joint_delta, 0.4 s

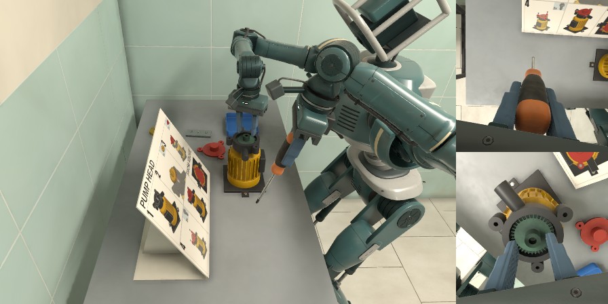R joints 97 30 -84 112 -80 97 27, 381 -76 205, -2 0 -100, 82 -57 -1, 36. L joints 145 64 -109 108 -64 98 26, 397 291 383, 26 -9 -96, -33 -94 0, 29. Torso joints 323. Base. Camera 644 824 808, -18 -78 -59, -98 20 3

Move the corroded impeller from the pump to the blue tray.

R486505491508483489500500 L500500500500500500500471
